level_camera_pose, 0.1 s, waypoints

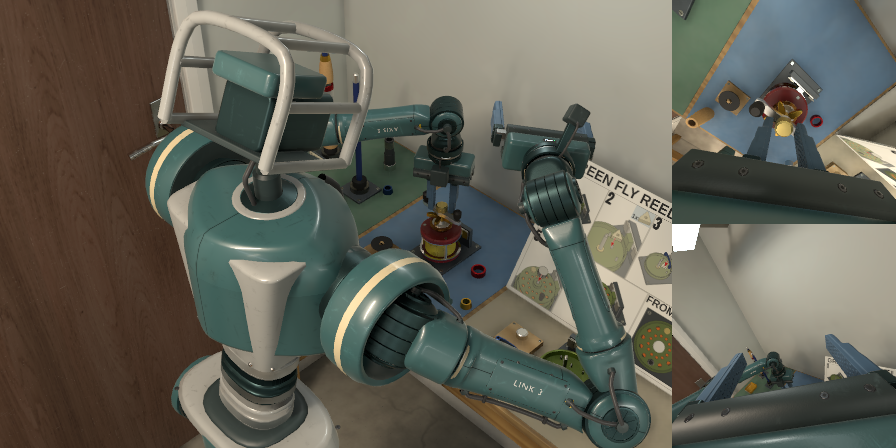R 260 781 1135, 9 7 99, 99 14 -10, 110. L 159 1199 1447, -1 100 -1, 94 1 -33, 31. Base. Camera 1336, -3 65 76, 100 4 0
R565695534509507599599514490110 L540800612499600499594501467031 B500500500

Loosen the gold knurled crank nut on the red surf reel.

L540800612499600499568500426031
